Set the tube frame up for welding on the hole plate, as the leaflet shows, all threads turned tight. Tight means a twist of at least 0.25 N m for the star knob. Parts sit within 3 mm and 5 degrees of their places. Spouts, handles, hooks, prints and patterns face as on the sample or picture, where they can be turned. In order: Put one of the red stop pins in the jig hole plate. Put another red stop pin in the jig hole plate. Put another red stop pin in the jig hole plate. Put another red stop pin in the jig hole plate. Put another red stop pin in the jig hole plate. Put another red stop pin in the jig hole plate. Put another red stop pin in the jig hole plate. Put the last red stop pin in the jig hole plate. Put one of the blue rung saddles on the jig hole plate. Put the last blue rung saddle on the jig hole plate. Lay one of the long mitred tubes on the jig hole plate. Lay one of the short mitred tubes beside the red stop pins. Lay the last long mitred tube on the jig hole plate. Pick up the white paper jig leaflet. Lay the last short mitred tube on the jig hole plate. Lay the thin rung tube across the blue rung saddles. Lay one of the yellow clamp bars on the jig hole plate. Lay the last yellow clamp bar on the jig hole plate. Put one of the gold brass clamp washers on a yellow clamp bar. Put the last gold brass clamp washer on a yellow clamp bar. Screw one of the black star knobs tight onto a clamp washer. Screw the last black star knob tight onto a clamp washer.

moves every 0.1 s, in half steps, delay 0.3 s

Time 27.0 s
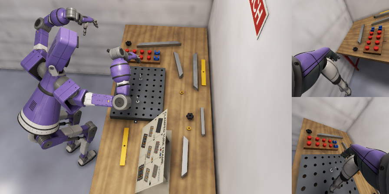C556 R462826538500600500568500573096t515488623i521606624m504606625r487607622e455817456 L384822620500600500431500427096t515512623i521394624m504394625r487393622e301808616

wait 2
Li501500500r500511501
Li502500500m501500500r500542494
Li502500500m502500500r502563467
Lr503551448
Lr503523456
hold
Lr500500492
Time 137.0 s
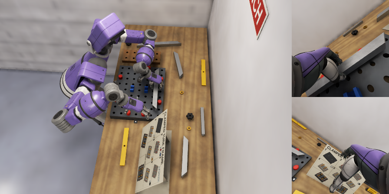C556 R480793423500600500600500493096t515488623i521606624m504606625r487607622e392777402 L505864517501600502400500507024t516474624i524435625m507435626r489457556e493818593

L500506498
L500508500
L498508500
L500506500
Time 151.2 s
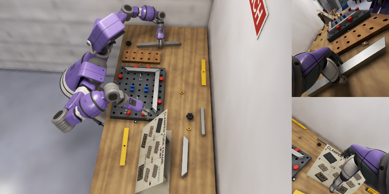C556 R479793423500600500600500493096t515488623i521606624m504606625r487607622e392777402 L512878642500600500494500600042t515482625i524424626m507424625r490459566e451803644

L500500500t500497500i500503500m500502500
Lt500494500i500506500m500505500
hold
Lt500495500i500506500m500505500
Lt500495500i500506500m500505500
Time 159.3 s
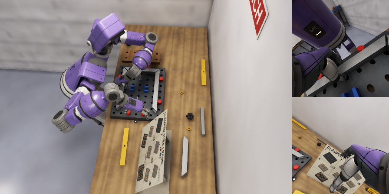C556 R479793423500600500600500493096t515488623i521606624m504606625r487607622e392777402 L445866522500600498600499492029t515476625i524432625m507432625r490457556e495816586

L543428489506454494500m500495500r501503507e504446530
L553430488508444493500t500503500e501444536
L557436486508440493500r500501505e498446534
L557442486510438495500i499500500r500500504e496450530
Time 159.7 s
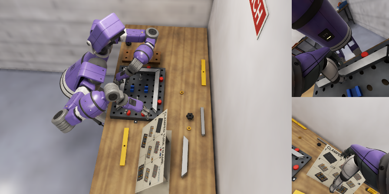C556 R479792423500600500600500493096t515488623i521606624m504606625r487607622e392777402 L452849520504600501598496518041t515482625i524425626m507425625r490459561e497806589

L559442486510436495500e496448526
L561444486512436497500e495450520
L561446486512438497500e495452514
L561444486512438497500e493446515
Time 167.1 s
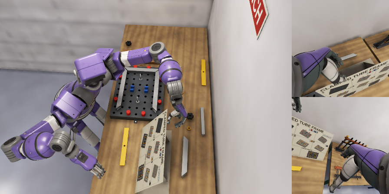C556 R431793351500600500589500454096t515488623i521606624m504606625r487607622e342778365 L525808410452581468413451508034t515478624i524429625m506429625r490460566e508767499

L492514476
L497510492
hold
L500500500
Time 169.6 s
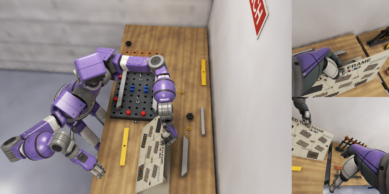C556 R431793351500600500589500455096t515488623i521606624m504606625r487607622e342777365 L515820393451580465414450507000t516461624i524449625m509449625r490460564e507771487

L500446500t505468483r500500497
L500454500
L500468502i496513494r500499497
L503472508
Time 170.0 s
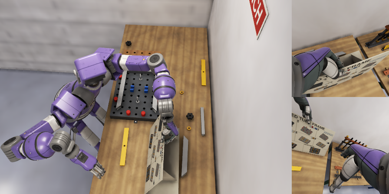C556 R431793351500600500589500455096t515488623i521606624m504606625r487607622e342777365 L515811393451580465414450507000t515462624i523450624m507448625r490460561e505767487

L507462518498502502500
L512450531498504502500i500516492m498517490r500499498
L517444545500504500500
L522438561500506500500
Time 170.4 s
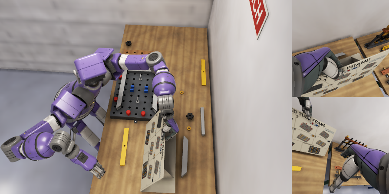C556 R431793351500600500589500455096t515488623i521606624m504606625r487607622e342777365 L515804395450579465414450507000t514461624i519449625m507449625r490459558e505764488

L525436572500508500500i499515493m499515491r500499499e502476552
L528440580500508502500e500478558
L530448582502508502500
L530470582502510500500i502516492
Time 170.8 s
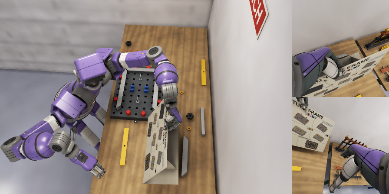C556 R431793351500600500589500455096t515488623i521606624m504606625r487607622e342777365 L520791408449579467414450512000t514461624i518449625m505449625r490457556e505760497

L532486586500510500500
L533500592500510502500
L537502602500510502500t502467483i496513494e502516578
L538504604500510500500i496510496e497514576
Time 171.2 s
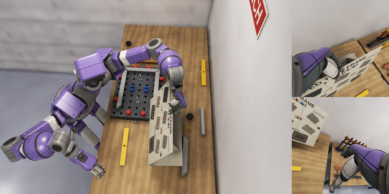C556 R431793351500600500589500455096t515488623i521606624m504606625r487607622e342778365 L526785426447579470415450517000t516462624i524450624m505450624r490457555e506760510

L538502606502510500500e495518571
L535504602502512502500t505468483i498512494m499517490e494522561
L537502602502512502500e492520555
L538502604500510500500e490518555
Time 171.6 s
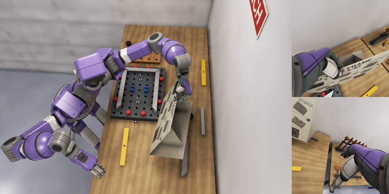C556 R431793351500600500589500455096t515488623i521606624m504606625r487607622e342777365 L534786447445580474417450523000t514461624i524449625m505448625r490457555e506764526

L538502604500510500500e487514549
L538502604500510500500
L537502602502512500500
L538504604502512500500i496511495
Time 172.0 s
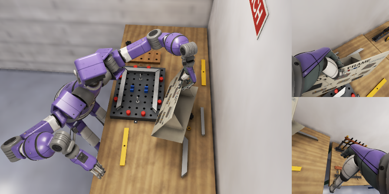C556 R431793351500600500589500455096t515488623i521606624m504606625r487607622e342778365 L542787469443579478419450529000t515461624i524450624m507448625r490457555e504767537

L536504604502512502500
L533502598500510502500
L532502588500508500500i498514494e495496508
L527502572500508500500
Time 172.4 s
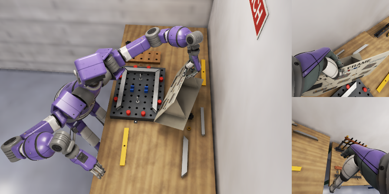C556 R431793351500600500589500455096t515488623i521606624m504606625r487607622e342778365 L549788490441579483421449536000t515461624i522449625m507449625r490457555e502770543

L520500557502506500500
L513500537502504500500i495511495
L508500522
L503500510
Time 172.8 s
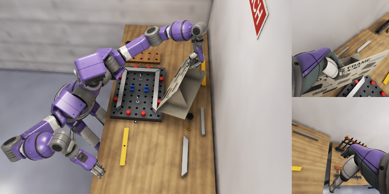C556 R431793351500600500589500455096t515488623i521606624m504606625r487607622e342778365 L554788504441579486423450539000t515462624i525450625m507449625r490457555e502770544

Li498512494m498517489
L500498500
hold
Lm499516491
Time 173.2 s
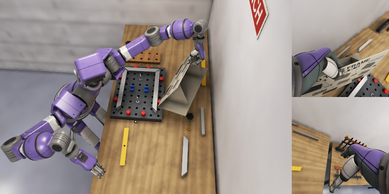C556 R431793351500600500589500455096t515488623i521606624m504606625r487607622e342778365 L555788507441579486423450540000t515461624i523449625m506449625r490457555e502770544

hold
Rr500499500
Ri501500500m501500500r500480501
Ri502500500m502500500r501448487 Li496511495m498517489
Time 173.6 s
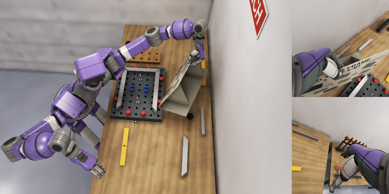C556 R431793351500600500589500455096t515488623i521606624m504606625r487607622e342778365 L555788507441580486423450540000t515461624i524450625m506449625r490457555e502770544

Ri502500500r502438457
Rr502458447
Rr502486461
Rr501498487 Li498513494m498516490
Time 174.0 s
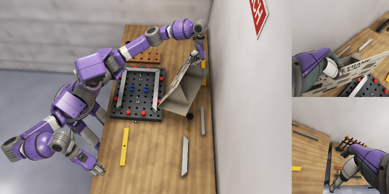C556 R431793351500600500589500455096t515488623i523605624m506606625r489545594e342778365 L555788507441580486423450540000t515461624i522449625m507449625r490457555e502770544

Rr500500495
hold
Rr500501497
R502502502502502500500
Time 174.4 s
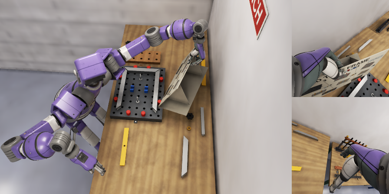C556 R431793351500600500589500455096t515488623i523606624m506606625r490540568e342778365 L555788507441580486423450540000t515461624i522449625m506449625r490457555e502770544

R508502501504504498500
R512504503506504498500
R516504505508506495500
R519506507510510495500
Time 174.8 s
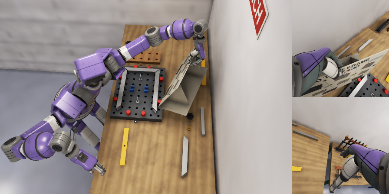C556 R432793351501600502588500453096t515488623i523606624m506606625r490540566e343778365 L555788507441579486423450540000t515461624i522449625m506449625r490457555e502770544

R523506508510512495500e513496491
R527508510514512495500e517496489
R531510512516514493500e517498489
R533512512520518493500
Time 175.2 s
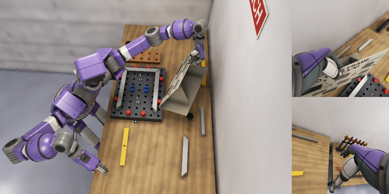C556 R436794353503600507585501448096t515488623i523606624m506606625r490540566e345778363 L555788507441580486423450540000t515461624i522449625m506449625r490457555e502770544

R537514513521520490500
R539516515523520490500e521508484
R541518519525522490500e523508484
R543518519529524490500e525514482
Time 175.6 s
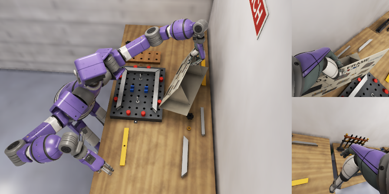C556 R443796356510598519579504439096t515488623i523606624m506606625r490540566e349779360 L555788507441580486423450540000t515461624i522449625m506449625r490457555e502770544

R546520521533528490500e527516482
R545522519535530489500e527522482
R546522521537532489500e527524484
R546522523543534489500e527528484
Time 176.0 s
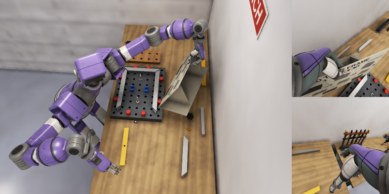C556 R452800360521591536568513428096t515488623i523606624m506606625r490540566e355781356 L555788507441580486423450540000t515461624i522449625m506449625r490457555e502770544

R544526521545536491500e525532486
R543526519547538491500e523536488
R541530517552542492500e521540490
R539530513556544492500e518544493 Le502502496
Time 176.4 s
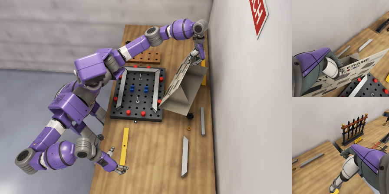C556 R462804365538575554551532420096t515488623i523606624m506606625r490540566e360787353 L555788507441580486423450540000t515461624i522449625m506449625r490457555e502770544

R535530510560548494500e516550497
R530534506564550495500e512552501
R526534502566552497500e506554504
R520542499570556501500 Lt503468483i498512494
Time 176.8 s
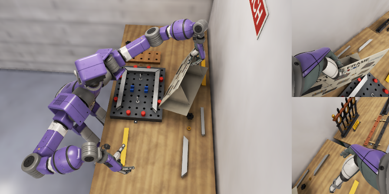C556 R472809369563545563526564428096t515488623i523606624m506606625r490540566e364797351 L555788507441580486423450540000t515461624i522449625m506449625r490457555e502770544

R513542491572560501500
R505544486572560503500e489560519
R499552480577564505500e482558523
R490554477577564507500e476554528
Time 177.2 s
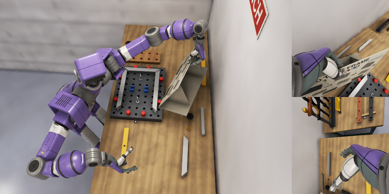C556 R477817367586516548503593463096t515488623i523606624m506606625r490540566e364809352 L555788507441580486423450540000t515461624i522449625m506449625r490457555e502770544

R482554479585566506500e470556534
R486522505600556501500e470540530
R497476540616538490500e477522522 Li498511495
R504434558623524483500e483508513
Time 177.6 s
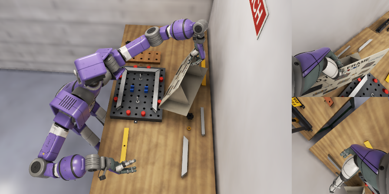C556 R476826362599503515495599513096t515488623i523606624m506606625r490540566e360821358 L555788507441579486423450540000t515461624i522449624m506449625r490457555e502770544

R504416552619516483500e489504509
R501410540621514485500e491504509
R498410524626512489500e489506509
R493412509626508493500e491506509
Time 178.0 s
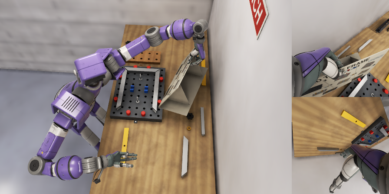C556 R475814371599494489513548587096t515488623i523606624m506606625r490540566e356823362 L555788507441579486423450540000t515461624i522449625m506449625r490457555e502770544

R490418495626506497500e491508511
R489428483624504501500e491508511
R488438473625502503500e491506511
R487450463627500503500e491506511
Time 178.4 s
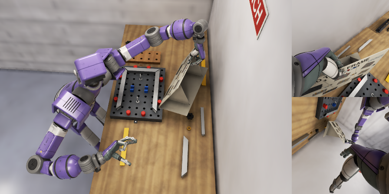C556 R474799372598503480520472594096t515488623i523606624m506606625r490540566e353824363 L555788507441579486423450540000t515461624i522449625m506449625r490457555e502770544

R489462457625498505500
R489474455627496507500
R489486455621496509500
R491500459617494510500
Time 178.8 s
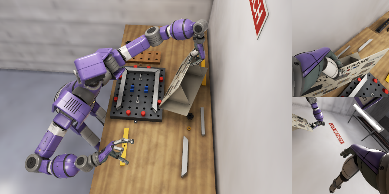C556 R472789366597521492523410537096t515488623i523606624m506606625r490540566e351824365 L555788507441579486423450540000t515461624i522449625m506449625r490457555e502770544

R491512463617494512500
R492522467615494512500e491506511
R492532473609496514500e491506511
R490540475586502522500e493506509
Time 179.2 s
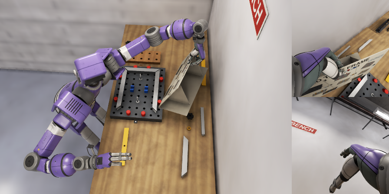C556 R470789357595525520532420449096t515488623i523606624m506606625r490540566e348824367 L555788507441579486423450540000t515461624i522449625m506449625r490457555e502770544

R486544473542512533500e494504506
R480544473499516544500e498502502
R474544478476512550500e500500500
R469544486468504550500e500500500
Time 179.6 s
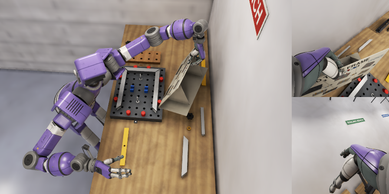C556 R467798352591530528539459417096t515488623i523606624m506606625r490540566e346825369 L555788507441579486423450540000t515461624i522449625m506449625r490457555e502770544

R466542494468498550500e500500500
R460540501469492548500e502502502 Lt503467483i499510496m498517490
R458538507473486548500e500498498
R455536511473482546500e500498498
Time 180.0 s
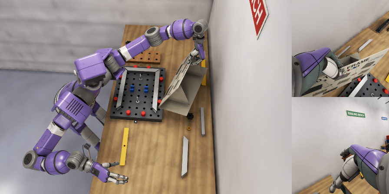C556 R461807349578560517549458424096t515488623i523606624m506606625r490540566e346826369 L555788507441580486423450540000t515461624i522449625m506449625r490457555e502770544

R453532515475478542500e500498500 Li498509496
R453528517477476540500e500500500
R455526517481476537500e500500498 Li498508497m498518489
R453524517481474535500e502498498
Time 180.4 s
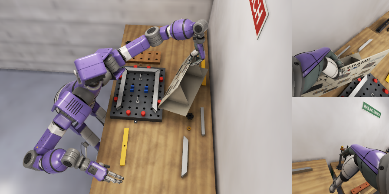C556 R451815351553584511570464439096t515488623i523606624m506606625r490540566e346826369 L555788507441579486423450540000t515461624i524449625m507449625r490457555e502770544

R455522515484476531500e502498498
R461522511486480531500e504498494
R468522502490488529500e507496491 Lt503468483m499517490
R476522496496498526500e511494489
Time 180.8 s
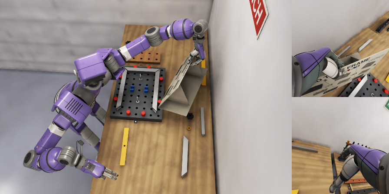C556 R439821354527596505588478458096t515488623i523606624m506606625r490540566e346826369 L555788507441579486423450540000t515461624i525448625m505449625r490457555e502770544

R481522489498504522500e511494489
R485520487497508520500e511494487
R489516487497510516500e509494489
R491512489499510514500e509494489
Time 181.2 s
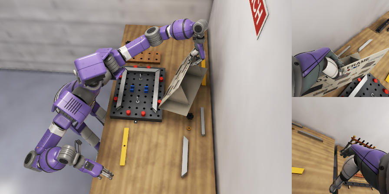C556 R434825354511599502591491461096t515488623i523606624m506606625r490540566e348825368 L555788507441580486423450540000t515461623i525448625m506448625r490457555e502770544

R493508490499508510500
R496504494
R498502496500502502500
hold
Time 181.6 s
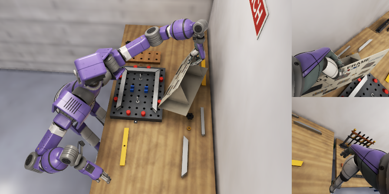C556 R432828351501600500589499455096t515488623i523606624m506606625r490540566e350824366 L555788507441580486423450540000t515461623i525448625m506449625r490457555e502770544

hold
hold
Re510510499 Lt504468483i496509496m498518489
Re524528500
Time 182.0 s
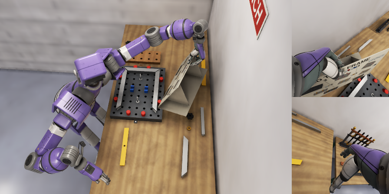C556 R432828351500600500589500454096t515488623i523606624m506606625r490540566e350824366 L555788507441580486423450540000t515461623i525448625m506449625r490457555e502770544

Re536540499
Re542544501 Li497511495
Re546544501
R500500500e552544502
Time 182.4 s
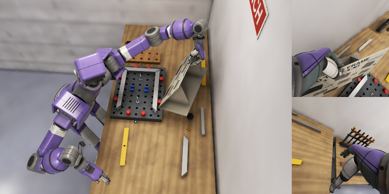C556 R432828351500600500589500454096t515488623i523606624m506606625r490540566e354829366 L555788507441580486423450540000t515461623i524448625m507449625r490457555e502770544

Re554542504
Re546530505
hold
hold
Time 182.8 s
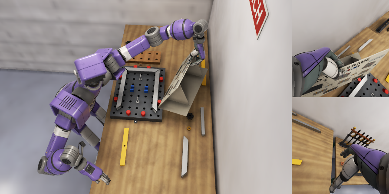C556 R432828351501600500589500454096t515488623i523606624m506606625r490540566e364838366 L555788507441580486423450540000t515461624i525449625m507449625r490457555e502770544

hold
R504502502t500502501i500495501m500498500 L500496504
R512504505t500507501i500489501m500492500e492488495 L500492506500498500500
R525506510498498500500t500511501i501486501m500488500e481476489 L501488512500496500500
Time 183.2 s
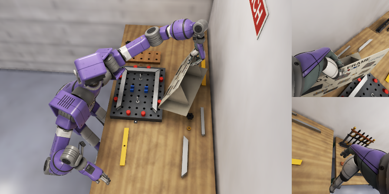C556 R432828351500600500589500454096t515488623i523606624m506606625r490540566e367840367 L555788507441580486423450540000t515461624i525449625m507449625r490457555e502770544

R537510515498496500500t500513501i501488500m500488500e479464483 L499484516500494500500
R554514522500494500500t500512500i500489500m500488500e478450476 L500480522500490502500
R566518527500494500500t500512500i500489500m500488500e492444469 L502476524500488502500
R583524534500492500500t500511500i500495500m500488500 L502472526500488500500
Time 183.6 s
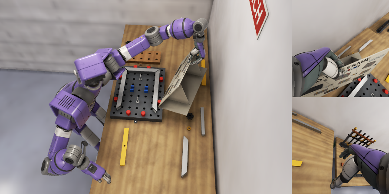C556 R436830353500600499589500455079t515499624i524591626m506595625r490540566e364835364 L555786509441580485422450538000t515461624i525449625m507449625r490457555e502769544

R593526539500492498500t500505500i500496500m500495500 L502472526502490500500
R597528539502492498500t500504500m500496500e559462462 L502474526502488500500t505468483
R597528539502492498500i500497500e582494472 L502476524500488500500
R599528541502492498500t499500500i500499500e603528489 L500478522500490502500
